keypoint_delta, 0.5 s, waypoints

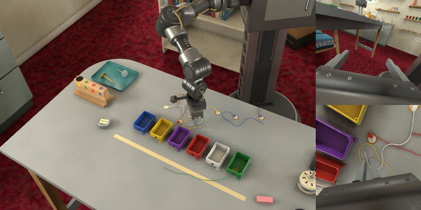R 59 1189 996, 0 100 0, -15 0 99, 13. L 675 1317 1088, -99 13 7, 7 3 100, 110. Camera 2062, -6 73 68, 100 8 0

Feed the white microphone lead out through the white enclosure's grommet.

R501513498 L500500500
